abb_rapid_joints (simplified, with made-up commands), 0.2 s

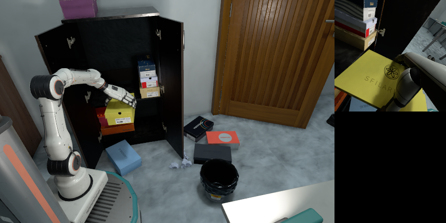R joints -9 8 106 -57 65 87, 643 -16 568, 18 12 -98, 32 -95 -5, 136, tips 21 -29 166, 30 163 168, 6 163 170, -17 163 165, -40 164 133. Torso joints 25. Base. Camera -456 -646 1315, 80 21 -56, 23 -97 -5
MoveAbsJ [-8.8,8.4,105.9,-57.1,64.8,87.0], v10, fine, tool0;
g_MoveTo 136.3;
Set_thumb [21.3,-28.6,166.1];
Set_index [30.2,163.4,167.9];
Set_middle [5.6,163.1,169.5];
Set_ring [-17.5,163.1,164.7];
Set_little [-39.9,164.3,133.0];
Set_torso [25.3];
Set_base [0.0,0.0,0.0];

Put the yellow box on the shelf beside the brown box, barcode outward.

MoveAbsJ [-8.8,8.6,104.8,-56.9,65.7,86.5], v40, fine, tool0;
g_MoveTo 136.2;
Set_thumb [20.7,-1.9,174.2];
Set_index [29.2,150.8,172.4];
Set_middle [6.3,152.9,172.1];
Set_ring [-16.7,157.7,166.6];
Set_little [-40.0,163.4,133.9];
